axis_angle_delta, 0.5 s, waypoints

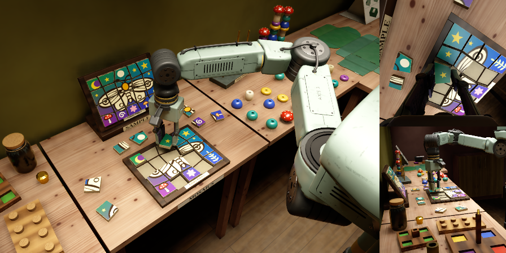R 663 18 748, -1 -1 -100, -90 -44 1, 34. Base. Camera 151 433 1418, 52 -51 -69, -68 -73 3

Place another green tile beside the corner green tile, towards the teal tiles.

position: 1.6 5.3 -0.9; rotation: 0.01 -0.02 -1.00 28.6; gripper: 2.8
base: 0.0 0.0 0.0
